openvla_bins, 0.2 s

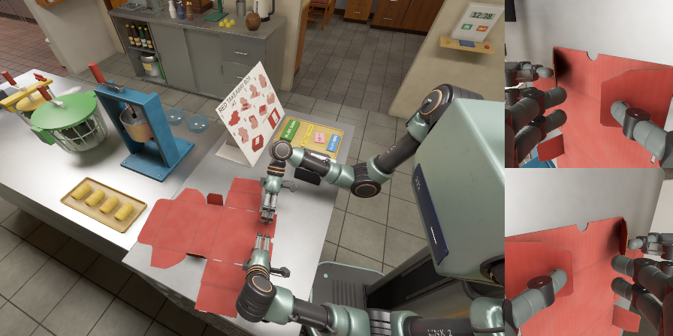R 50 169 817, -19 98 6, -8 5 -100, 40, tips 0 -29 145, 12 28 147, -12 28 147. L 26 253 744, 8 -12 99, -18 98 13, 40, tips 0 29 145, 12 -28 146, -12 -28 146. Base. Camera 796, -1 -65 -76

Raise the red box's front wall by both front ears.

133 113 133 146 113 142 81 128 128 128 128 128 128 128 128 128 128 136 115 119 107 144 81 128 128 128 128 128 128 128 128 128 128 128 128
